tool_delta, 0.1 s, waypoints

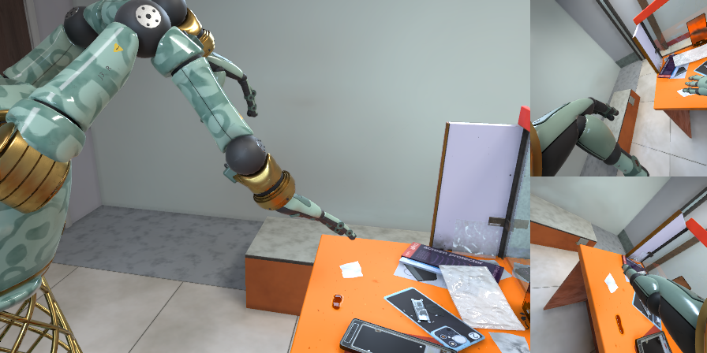R 57 341 608, -1 100 -1, 94 1 35, 24, tips 47 87 63, 22 118 84, 3 129 86. L -64 143 750, 0 100 0, -81 0 -59, 81, tips 13 10 103, 18 -89 104, 3 -89 105. Camera 1070, 0 33 94, 100 1 0

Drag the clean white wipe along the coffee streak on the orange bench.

R512511536499500505501t500500500i500502497m500500500 L500500500500500500500
